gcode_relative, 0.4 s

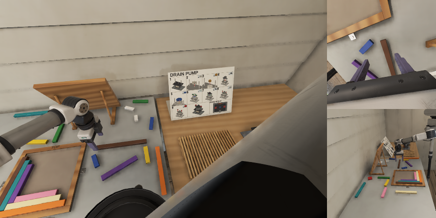R 677 39 94, -6 2 -100, 86 -50 -6, 73. Base. Camera 236 -44 658, 57 -38 -73, -56 -83 0

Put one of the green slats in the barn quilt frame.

G91 G1 X15.8 Y-91.7 Z-6.3 A-0.4 B-0.8 C-0.5 S72.5
